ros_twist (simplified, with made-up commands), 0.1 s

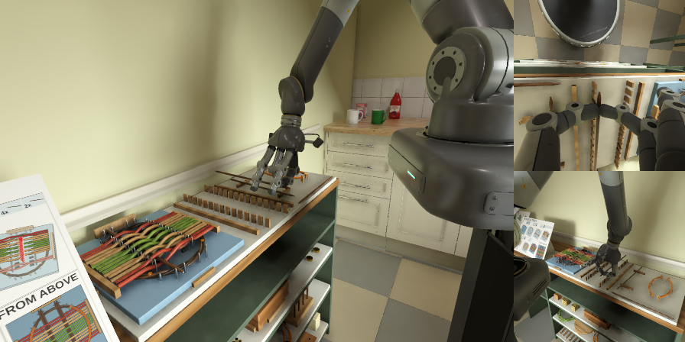R 401 -236 96, 12 26 -96, 38 88 29, 0, tips 0 -13 158, 30 104 172, 0 9 161, -30 97 175. Base. Camera 309 518 390, 20 -93 -31, -98 -20 -4

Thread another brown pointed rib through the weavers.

twist: {linear: {x: 0.040, y: 0.228, z: 0.003}, angular: {x: -0.23, y: 0.09, z: -0.01}}
gripper: {position: 0.000}
thumb: {thumb_x: 0.000, thumb_y: 0.000, thumb_z: 0.000}
index: {index_x: 0.000, index_y: 0.010, index_z: -0.012}
middle: {middle_x: 0.000, middle_y: 0.000, middle_z: 0.000}
ring: {ring_x: 0.000, ring_y: -0.011, ring_z: 0.006}
cmd_vel: {linear: {x: 0.000, y: 0.000}, angular: {z: 0.00}}
